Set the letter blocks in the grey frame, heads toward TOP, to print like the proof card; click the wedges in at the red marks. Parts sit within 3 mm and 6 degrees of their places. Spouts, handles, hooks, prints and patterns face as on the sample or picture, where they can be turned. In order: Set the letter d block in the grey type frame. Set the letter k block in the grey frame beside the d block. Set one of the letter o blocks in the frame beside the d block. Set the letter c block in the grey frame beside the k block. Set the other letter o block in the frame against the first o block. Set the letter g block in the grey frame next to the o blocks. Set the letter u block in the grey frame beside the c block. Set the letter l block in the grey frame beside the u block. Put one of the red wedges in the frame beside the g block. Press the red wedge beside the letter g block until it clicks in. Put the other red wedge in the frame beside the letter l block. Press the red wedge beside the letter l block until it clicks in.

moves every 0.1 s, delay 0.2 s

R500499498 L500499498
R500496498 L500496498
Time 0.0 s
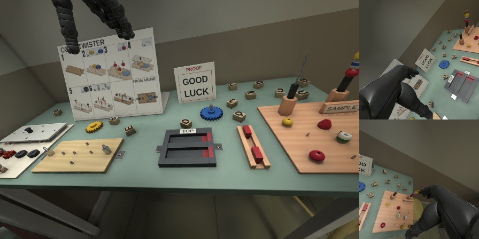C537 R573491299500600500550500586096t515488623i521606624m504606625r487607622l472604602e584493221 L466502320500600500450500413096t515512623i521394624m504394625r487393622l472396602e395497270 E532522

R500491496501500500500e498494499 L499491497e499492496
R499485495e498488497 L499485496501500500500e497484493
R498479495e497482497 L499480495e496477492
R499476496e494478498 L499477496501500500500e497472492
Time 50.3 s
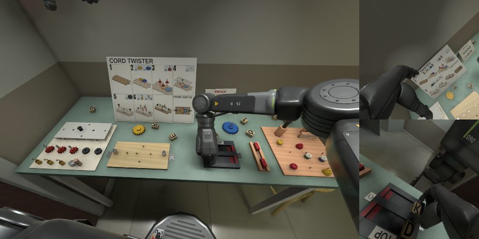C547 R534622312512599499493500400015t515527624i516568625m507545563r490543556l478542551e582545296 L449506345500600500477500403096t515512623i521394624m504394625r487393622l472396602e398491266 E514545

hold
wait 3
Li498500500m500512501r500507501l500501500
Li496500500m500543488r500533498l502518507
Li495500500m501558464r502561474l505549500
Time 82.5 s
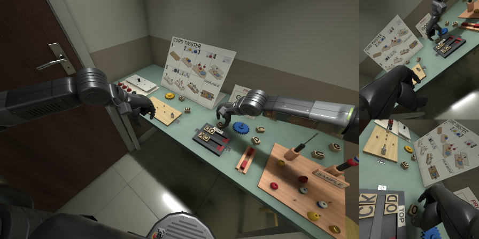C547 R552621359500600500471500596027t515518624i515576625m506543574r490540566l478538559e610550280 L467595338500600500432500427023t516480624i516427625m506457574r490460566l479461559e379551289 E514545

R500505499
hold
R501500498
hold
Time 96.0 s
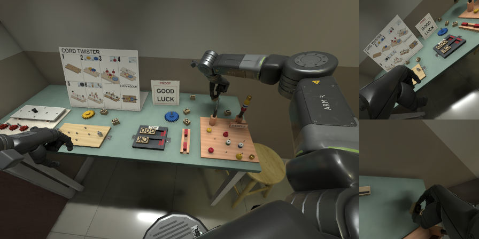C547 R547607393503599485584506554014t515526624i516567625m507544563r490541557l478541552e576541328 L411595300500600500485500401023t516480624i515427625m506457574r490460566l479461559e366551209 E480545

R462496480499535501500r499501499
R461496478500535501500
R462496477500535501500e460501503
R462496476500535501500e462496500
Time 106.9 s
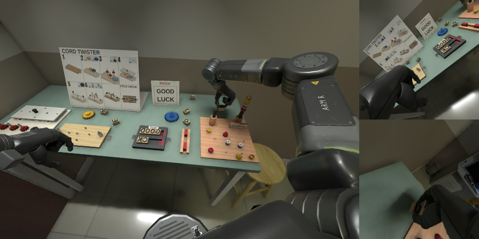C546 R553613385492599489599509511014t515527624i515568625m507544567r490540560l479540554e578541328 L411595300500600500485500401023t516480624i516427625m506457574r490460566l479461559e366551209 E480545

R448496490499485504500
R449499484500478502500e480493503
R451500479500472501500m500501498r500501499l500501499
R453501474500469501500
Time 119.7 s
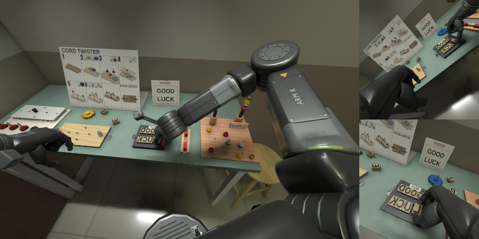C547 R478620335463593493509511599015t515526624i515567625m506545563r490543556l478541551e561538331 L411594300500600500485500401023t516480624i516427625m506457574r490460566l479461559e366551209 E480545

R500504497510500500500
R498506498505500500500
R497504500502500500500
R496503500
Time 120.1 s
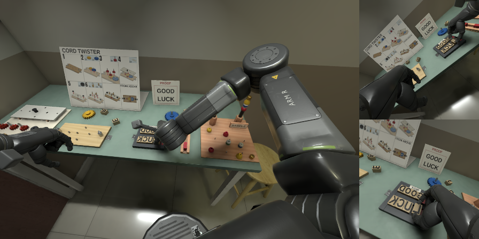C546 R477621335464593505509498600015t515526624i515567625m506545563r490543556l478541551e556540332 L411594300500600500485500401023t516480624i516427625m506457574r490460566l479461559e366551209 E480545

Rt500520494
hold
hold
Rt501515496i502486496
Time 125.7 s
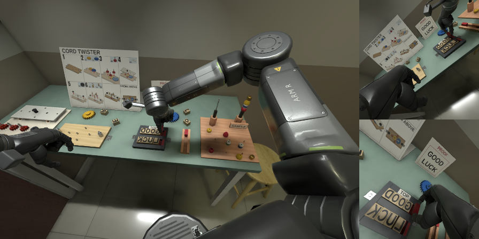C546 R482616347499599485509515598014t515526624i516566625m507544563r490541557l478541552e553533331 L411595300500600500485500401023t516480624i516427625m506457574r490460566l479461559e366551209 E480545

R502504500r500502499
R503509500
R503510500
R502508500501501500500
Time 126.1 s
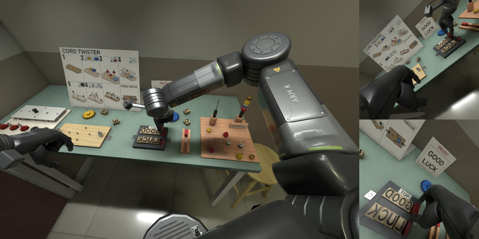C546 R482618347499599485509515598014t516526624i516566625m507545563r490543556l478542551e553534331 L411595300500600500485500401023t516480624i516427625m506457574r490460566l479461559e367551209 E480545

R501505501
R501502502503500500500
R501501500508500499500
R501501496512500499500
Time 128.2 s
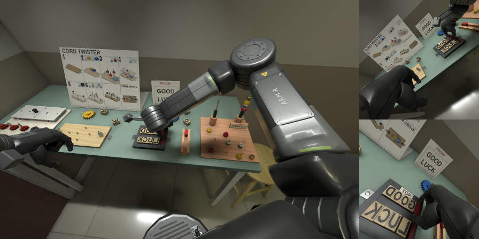C546 R482623347500600500510500599019t515523624i515570625m507545563r490543556l478542551e548536331 L411595300500600500485500401023t516480624i516427625m506457574r490460566l479461559e366551209 E480545

R501499500501500500500i500501500m500499507r500499504l501497504
Rm500500505r500497504l501498505
Ri500498500m500500504r500499505
Ri500499500
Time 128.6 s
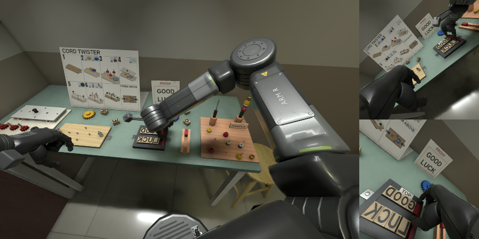C546 R482623347500600500510500600025t515519624i515575625m507543571r490541561l478540556e548536331 L411595300500600500485500401023t516480624i516427625m506457574r490460566l479461559e366551209 E480545

R501497500r500501503l500500502
R501496500
R502493499
R502490499
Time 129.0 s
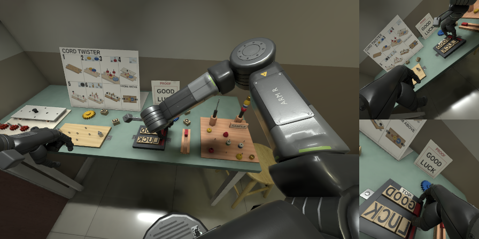C546 R482622347500600501510499600024t515519624i515574625m507543574r490540565l479539559e548536331 L411595300500600500485500401023t516480624i516427625m506457574r490460566l479461559e366551209 E480545

R501487499
R501488499
R501492500
hold
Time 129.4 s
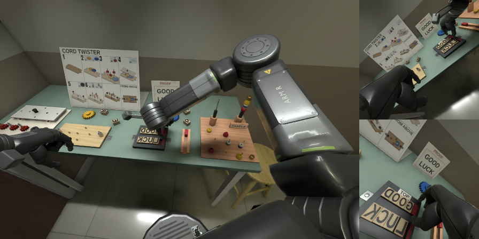C546 R482618347500600501510499599024t515519624i515574625m507543574r490540566l478539560e549533331 L411595300500600500485500401023t516480624i516427625m506457574r490460566l479461559e366551209 E480545

hold
hold
R501500499t500505500i500494500
Rt500511500i500489500
R501501499t499511500i500488500
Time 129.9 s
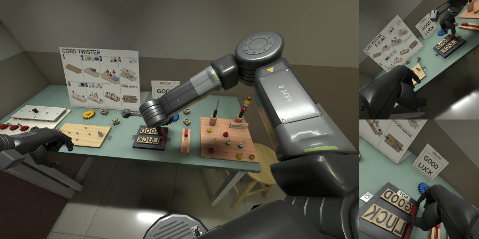C546 R482617347500600501510499599024t515519624i515574625m507543574r490540566l478539560e550533331 L411595300500600500485500401023t516480624i516427625m506457574r490460566l479461559e366551209 E480545

R501501500t499510500
R501500500499499500500t500503500i501494500
R501500500t500503500
R501500500t500503500i500498500
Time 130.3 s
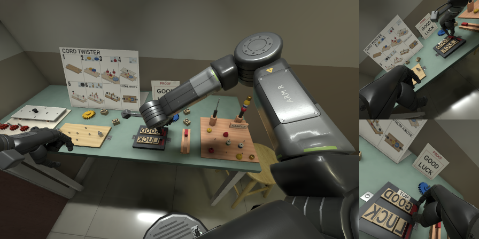C546 R482618347501600500510500600006t515532624i515561626m507543574r490540566l478539560e550533331 L411595300500600500485500401023t516480624i516427625m506457574r490460566l479461559e366551209 E480545

R501501499t501508498i501491497m500500499l501500499
Rt500501500i500499500m500501500l501500500
R501501500t501503499i501496499
R501501500t501509497i502491497m500500498r500500498l500500498
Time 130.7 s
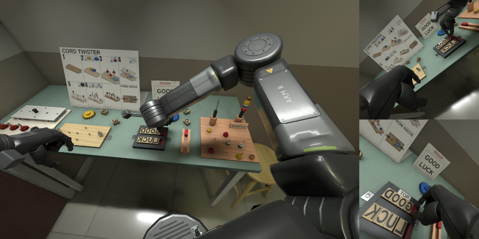C546 R482619347501600500509500600000t515537623i516555624m507543574r490540566l479539559e549534331 L411595300500600500485500401023t516480624i516427625m506457574r490460566l479461559e366551209 E480545

R501503499t500499501i500503501m500500501r500500501l499500500
R501504499r500500501l500500501
R501506500i498506502
R501506500
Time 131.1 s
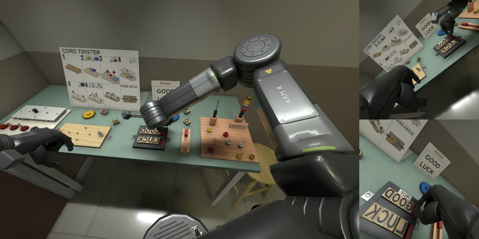C546 R482620347501600500509500600000t516538623i517554625m507544573r490540565l478539559e549535331 L411595300500600500485500401023t516480624i516427625m506457574r490460566l479461559e366551209 E480545

R502508499i499502500
R503509499t500499500
R503510499499500500500i499503500
Ri499503500
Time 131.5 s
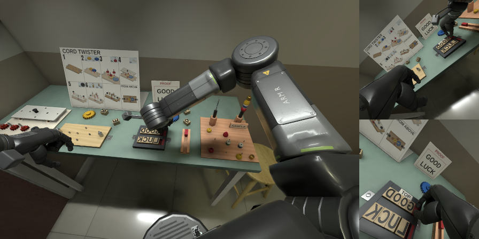C546 R482621347500600500509500600000t515536624i516557625m507544575r490540566l479539560e549535332 L411595300500600500485500401023t516480624i516427625m506457574r490460566l479461559e366551210 E480545

Ri499503501
Ri499503501
Rt500502500i500499500m500500499r500500499l500500499
R502510499t501509498i501493498m500500497r500500497l500500497
R502511499t501512496i502490496
R503512500t501511497m500500497r500500497l501500497
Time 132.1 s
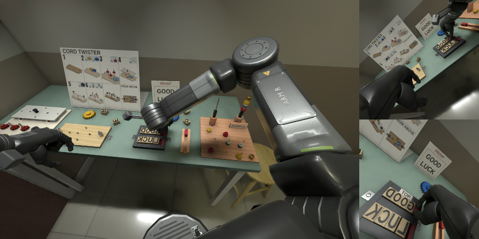C546 R481621347499600500509500600000t515537624i516557625m507544574r490540565l479539559e549536332 L411595300500600500485500401023t516480624i516427625m506457574r490460566l479461559e366551210 E480545

Rt501496501i499507502m499500502r500500502l500500502
Rt501494502l500500502
Rt501494502
Rt501494502m500500501l500500501
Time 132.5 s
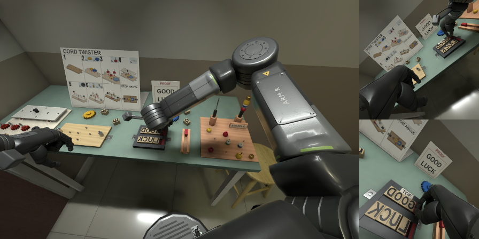C546 R481621347499600500509500600000t515538623i517555624m506544573r490540565l479539559e549536332 L411595300500600500485500401023t516480624i516427625m506457574r490460566l479461559e366551210 E480545

Ri499504502
R503507500t501495502i499505502
R503502500t501494502
R502496500i499506502
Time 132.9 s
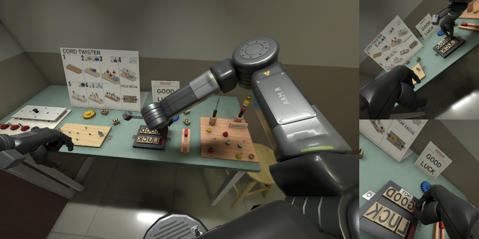C546 R482621347499600500509500600000t515537624i517555625m506544574r490540566l479539559e549536332 L411595300500600500485500401023t516480624i516427625m506457574r490460566l479461559e366551210 E480545

R502490500i498506502e500491498
R501487500t499500500i499503500e499488497
R501489499t499503499i500499499e500492498
Ri500498499
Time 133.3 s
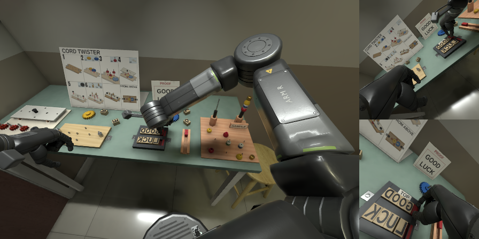C546 R482618347500600499509501600006t516532625i515561627m506544574r490540566l479539559e549532330 L411595300500600500485500401023t516480624i516427625m506457574r490460566l479461559e366551209 E480545

hold
Rt500501500i500499500
R503496500t500497500i500503500
R509486499t500492500i499509500
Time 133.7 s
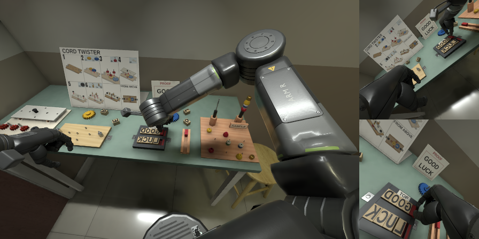C546 R482617347500600499509501600002t515534625i516559626m506544575r490540566l479539559e550532330 L411595300500600500485500401023t516480624i515427625m506457574r490460566l479461559e366551209 E480545

R518478499t500486500i499514500 L501498499
R536481500i499512500
R551490501
R557501501
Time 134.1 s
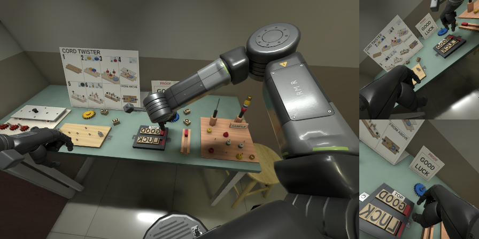C546 R490610347500600500509500600020t515523625i515571626m506544575r490540566l479539559e559527329 L411595300500600500485500401023t516480624i516427625m506457574r490460566l479461559e367551209 E480545

R551510500
R532516500e530516496
R515518500e514521501
R505513500
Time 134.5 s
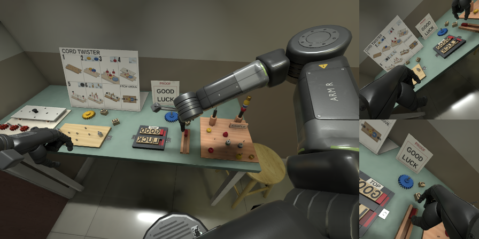C546 R509614347500600500509500600024t515520625i515574626m506544575r490540566l479539559e578531326 L411595300500600500485500401023t516480624i516427625m506457574r490460566l479461559e366551209 E480545

R502507500
hold
hold
Rt500501500i500499500
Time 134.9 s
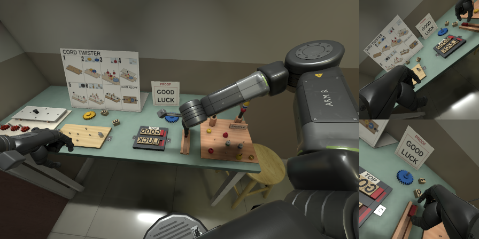C546 R511618347500600499509501600024t515520625i515574626m506544575r490540566l479539559e580535327 L411596300500600500485500401023t516480624i516427625m506457574r490460566l479461559e366552209 E480545

R500503499501501500500t500497500i500503500
R499507499
R499510499
R500509500
R501508500
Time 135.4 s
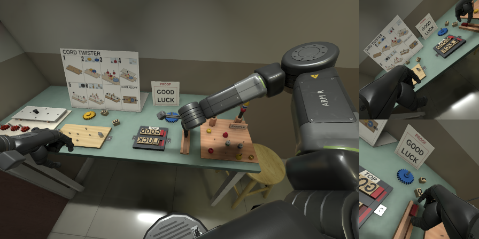C546 R511621347500600500510500600027t515518625i515576626m506544574r490540566l479539559e579537327 L411595300500600500485500401023t516480624i516427625m506457574r490460566l479461559e366552209 E480545

R501505500
R501503499
hold
hold
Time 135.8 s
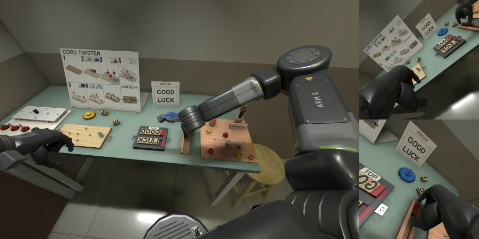C546 R511624347500600500510500600028t515517625i515577626m506544574r490540566l479539559e578539328 L411595300500600500485500401023t516480624i516427625m506457574r490460566l479461559e366551209 E480545

hold
Rt500507500i500493500
R501500500t500513500i500488500
Rt500513500i500487500
Rt500504499i500495499
Rt502515495i503483494m500500498r500500499l500500499
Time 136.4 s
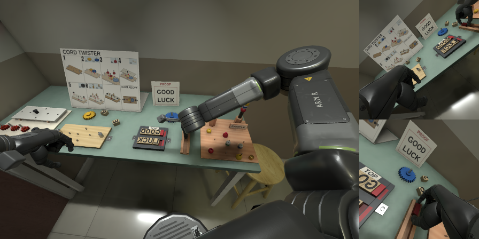C546 R511624347500600500510500600016t515525625i515569626m506544574r490540566l479539559e578539328 L411595300500600500485500401023t516480624i516427625m506457574r490460566l479461559e366552209 E480545

R501498500t504530488i506469487m500500497r500500497l501500497
R501489499t505541481i507462481m500500497
R498478498m500500497r500500497
R489468495499500501500i508462481m500500497r500500497l500500498
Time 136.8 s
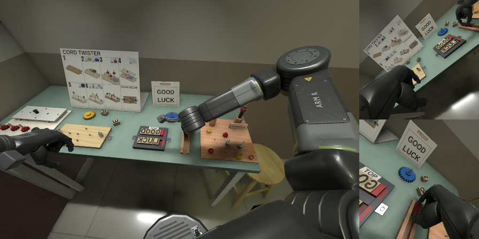C546 R511623347500600500510500600014t515526624i515566625m506544572r490540564l479539558e578538328 L411596300500600500485500401023t516480624i516427625m506457574r490460566l479461559e366551209 E480545

R477465490497500501500m500500497l500500498
R463475484494500500500m500500497r499500497l500501498e467481504
R453489480493499500500m500500497r499500497l501501498
R449500479493499501500
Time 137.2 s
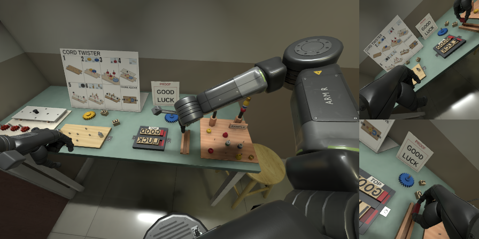C546 R504611344499600497510503599013t515527624i515567625m506544569r491540561l479539555e572530328 L411595300500600500485500401023t516480624i516427625m506457574r490460566l479461559e366552209 E480545

R454506481493500501500m500500497r500501497l500501498
R469515486495500501500
R485519492
R495513497499500501500m500501498r500501499l500501499
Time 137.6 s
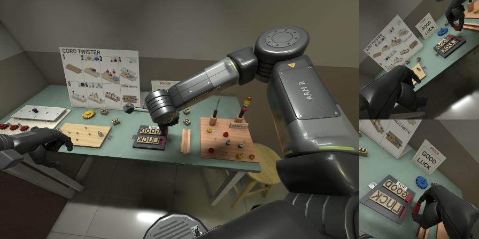C546 R484611335499599487509513599013t515527624i515567625m506544565r490541558l479541553e554532330 L411595300500600500485500401023t516480624i516427625m506457574r490460566l479461559e367551209 E480545

hold
hold
Rr500502499
hold
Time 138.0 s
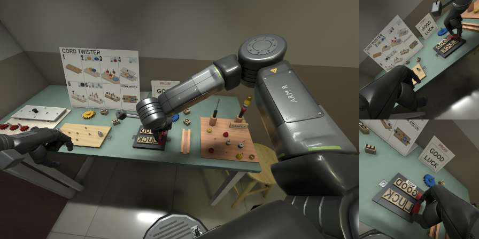C546 R481615334498599485509515598014t515527624i515567625m506545563r490542556l478542551e551534331 L411595300500600500485500401023t516480624i516427625m506457574r490460566l479461559e366551209 E480545

R503500500
R505502500500499501500
R505505500
R503509499499500501500
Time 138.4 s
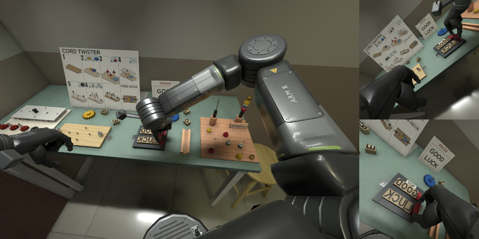C546 R481616334498599486509515599014t515527624i515567625m506545563r490543556l478542551e552534331 L411595300500600500485500401023t516480624i516427625m506457574r490460566l479461559e367551209 E480545

R501510499
R501508500
R501504502501500500500
R501502502503500500500
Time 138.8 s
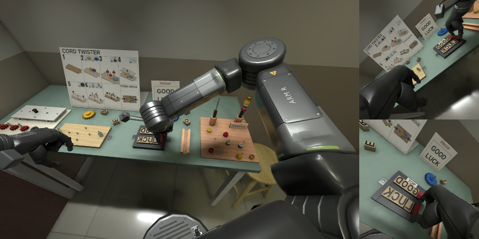C546 R482620334497599485509516598014t515527624i515567625m506545563r490543556l478542551e552537332 L411595300500600500485500401023t516480624i516427625m506457574r490460566l479461559e366551209 E480545

R501501499508500499500
R501502496512500499500
R500503496510500499500
R499503497505500500500
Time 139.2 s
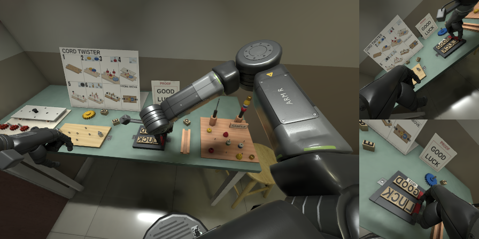C546 R482621334498600493509508599014t515527624i515567625m506545563r490543556l478542551e549537331 L411595300500600500485500401023t516480624i516427625m506457574r490460566l479461559e366551209 E480545

R500503498
R500503499
hold
hold
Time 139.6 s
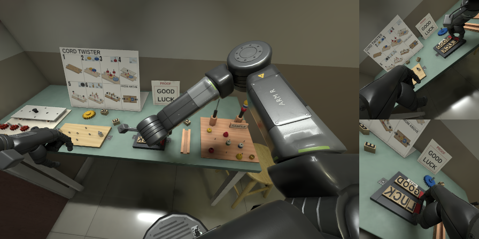C546 R481622334498600500509500600014t515527624i515567625m506545563r490543556l478542551e546538331 L411595300500600500485500401023t516480624i516427625m506457574r490460566l479461559e367551209 E480545

hold
Rt501521493i503479493
Rt500499500i500499500
Ri500501500
Rt500499500i500501500
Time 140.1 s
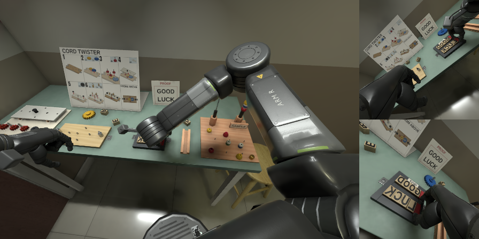C546 R481623334498600500509501600015t515526624i515568625m506545563r490543556l478542551e546538331 L411595300500600500485500401023t516480624i516427625m506457574r490460566l479461559e367551209 E480545

Rt500499500i500501500
Rt500498500i500502500
Rt500493500i500506500m500499504r500498504l501498502
Rt500495500m500499506r500499503l500499502
Ri500503500m500500506r500498507l501498505
